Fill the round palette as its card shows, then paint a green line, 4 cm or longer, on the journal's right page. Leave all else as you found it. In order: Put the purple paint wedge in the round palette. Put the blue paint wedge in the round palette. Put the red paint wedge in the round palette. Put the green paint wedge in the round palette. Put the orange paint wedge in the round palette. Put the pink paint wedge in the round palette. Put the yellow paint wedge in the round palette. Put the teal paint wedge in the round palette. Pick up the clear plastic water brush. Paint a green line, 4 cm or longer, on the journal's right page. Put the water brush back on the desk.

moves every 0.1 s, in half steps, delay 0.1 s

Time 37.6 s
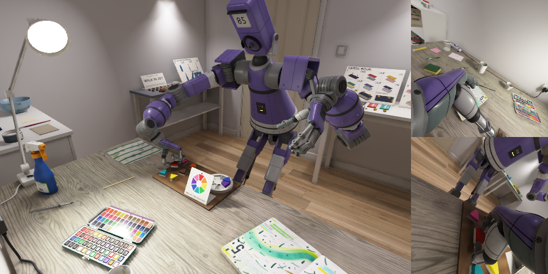C524 R465640485508596472596500526015t517525606i517566608m506544571r490541564e462574553 L562574410422562506493482598096t515512623i521394624m504394625r487393622e644594459

R535474488500532500500t500506498i501492497m500500497r500500497e486488540
R542490484498536500500m500500497r500500497
R544498482498538500500t500505498m500500497
R544500484500538498500m500500497r500500497
R544500484500538498500
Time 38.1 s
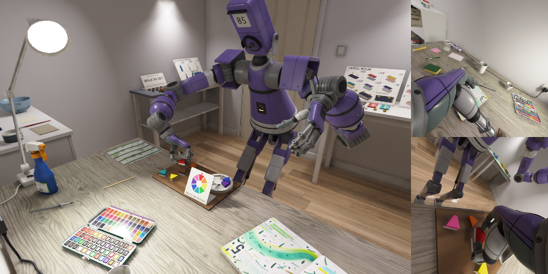C524 R475638481498596471600500495015t517525607i517566608m506543567r490541560e460574562 L562574410422562506493482598096t515512623i521394624m504394625r487393622e644593459

R544502484498536500500m500500497r500501497
R542500484498536500500
R542500484500538500500e496492509
R542500484500538500500m500501498r500501499
R544500482500538500500
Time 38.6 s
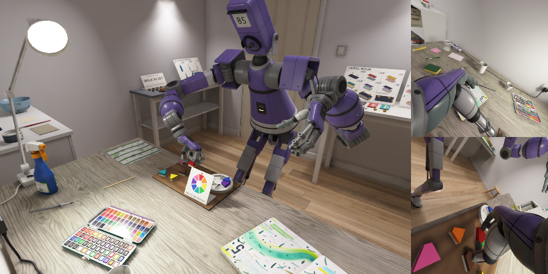C524 R487638476487595473592501460015t517525607i517566608m506544564r490542557e459573566 L562574410422562506493482598096t515512623i521394624m504394625r487393622e644593459

R544500482500538498500
R544500482500538498500m500501499r500501499
R544500482500538500500
R546500482498538500500
R544500482498540500500
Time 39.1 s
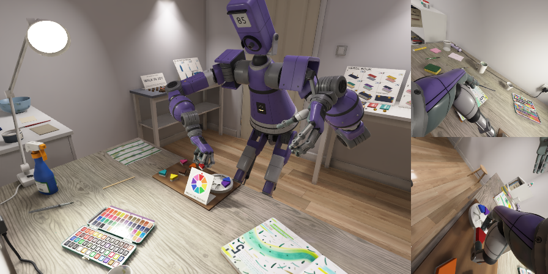C524 R500638471479595479570500428015t517525607i517566608m506545563r490543556e461575563 L562574410422562506493482598096t515512623i521394624m504394625r487393622e644593459

R540498481500540500500
R540500481500538500500
R543500480500540500500
R542498482500538500500
R542500482498538500500
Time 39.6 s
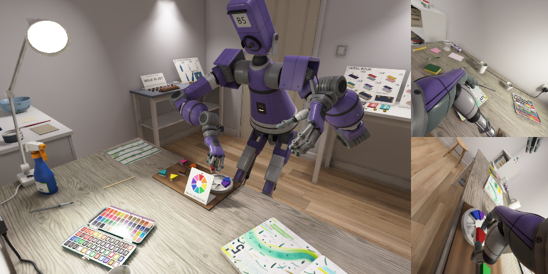C524 R511638466473596489540500408015t517525607i517566608m506545563r490543556e468587554 L562574410422562506493482598096t515512623i521394624m504394625r487393622e644593459

R544500482498540500500
R540500481500538502500e544532449
R536500481500538502500
R530500481498538502500
R522500480496538501500
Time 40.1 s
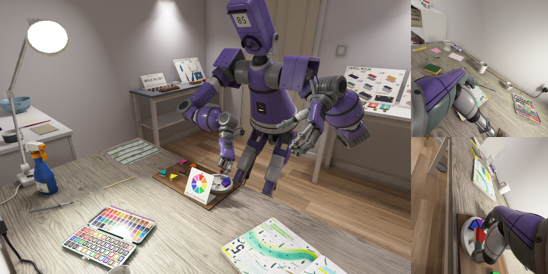C524 R520638462470595497508499400015t517525607i517566608m506545563r490543556e480597542 L562574410422562506493482598096t515512623i521394624m504394625r487393622e644593459

R510500478496538501500
R500500480493536503500
R492500480493536503500
R482500478491536502500e525506476
R474500477489536504500e521502477
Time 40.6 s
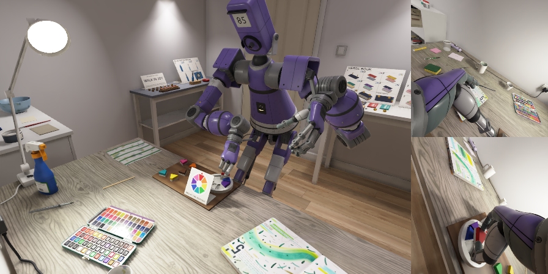C524 R519638455469595502469492405015t517525607i517566608m506545563r490543556e490601534 L562574410422562506493482598096t515512623i521394624m504394625r487393622e644593459

R468500477489536506500
R466500477489534506500
R464500477489534506500
R466502477491534504500
R471508482491530504500
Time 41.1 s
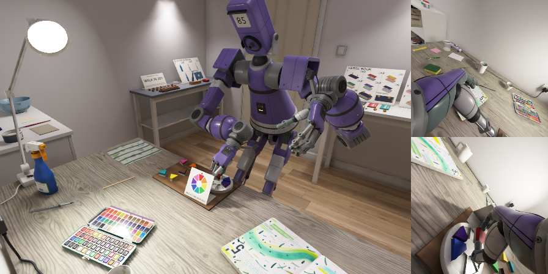C524 R509638449465594504440482422015t517525607i517566608m506545563r490543556e497602529 L562574410422562506493482598096t515512623i521394624m504394625r487393622e644593459

R480514488493522503500
R489512494496510501500
hold
R500500500
hold
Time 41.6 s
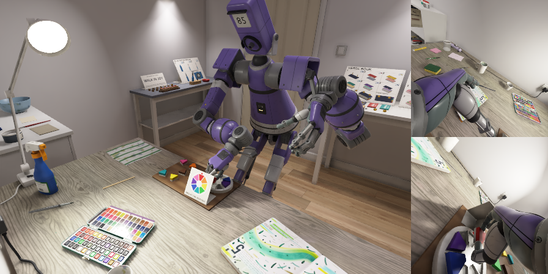C524 R507640448465593504435479427015t517525607i517566608m506545563r490543556e499603528 L562574410422562506493482598096t515512623i521394624m504394625r487393622e644593459

R500500498
R499504496502500500500
R497508493502502500500
R497512493502502498500
R497512495505500495500
R496510497505500495500
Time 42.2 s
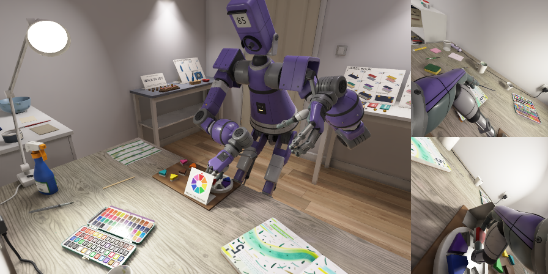C524 R507642447466594507434481427015t517525607i517566608m506545563r490543556e500602527 L562574410422562506493482598096t515512623i521394624m504394625r487393622e644594459

R498508500505500497500
R502508502
R504504503e496496499
R505502505
R505500505500500498500
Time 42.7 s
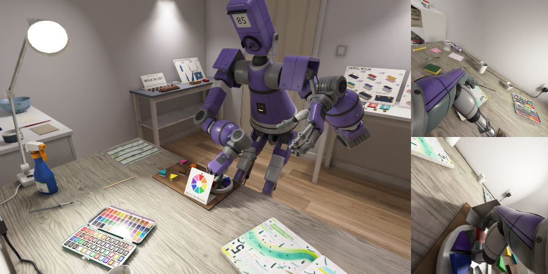C524 R507644447467594509434484426015t517525607i517566608m506545563r490543556e500602527 L562574410422562506493482598096t515512623i521394624m504394625r487393622e644593459

R503502505503500496500
R500502502507500493500
R498504500510500492500
R498504498512500490500t499504498
R498502498512500490500
